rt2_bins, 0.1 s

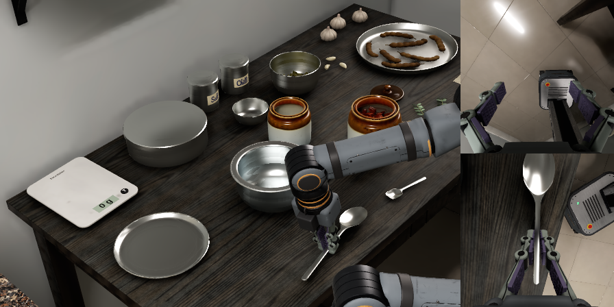R 530 -208 805, -19 -18 -96, -83 55 6, 9. L 532 217 874, 0 0 -100, 0 -100 0, 106. Camera 648 910 1846, 4 -81 -59, -100 0 -7

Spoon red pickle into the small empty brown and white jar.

0 124 115 141 143 124 132 255 128 128 128 128 128 128 0
